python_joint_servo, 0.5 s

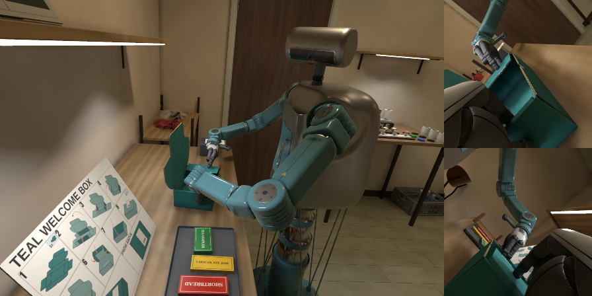R joints 33 44 -48 86 133 -56 -103, 423 -118 78, 13 64 -76, -6 77 64, 21, tips 15 22 124, 15 73 126, 6 44 74. L joints 51 46 -70 97 97 -43 -63, 435 109 47, 15 -21 -97, 0 98 -21, 0, tips 15 -37 123, 16 -55 125, 7 -45 62. Torso joints 376. Base. Camera 325 945 611, 4 -93 -38, -99 -7 7
right.servo_j([0.573, 0.775, -0.846, 1.493, 2.329, -0.973, -1.801])
right.gripper.move(0.021)
right.move_thumb(0.015, 0.022, 0.124)
right.move_index(0.015, 0.073, 0.126)
right.move_middle(0.006, 0.044, 0.074)
left.servo_j([0.890, 0.801, -1.222, 1.689, 1.698, -0.750, -1.106])
left.gripper.move(0.000)
left.move_thumb(0.015, -0.037, 0.123)
left.move_index(0.016, -0.055, 0.125)
left.move_middle(0.007, -0.045, 0.062)
torso.move(0.376)
base.move(0.000, 0.000, 0.000)

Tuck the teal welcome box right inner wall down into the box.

right.servo_j([0.556, 0.746, -0.837, 1.421, 2.329, -1.008, -1.854])
right.gripper.move(0.012)
right.move_thumb(0.016, 0.027, 0.123)
right.move_index(0.016, 0.065, 0.124)
right.move_middle(0.006, 0.044, 0.072)
left.servo_j([0.887, 0.797, -1.223, 1.680, 1.702, -0.750, -1.111])
left.move_thumb(0.021, -0.064, 0.110)
left.move_index(0.022, -0.028, 0.110)
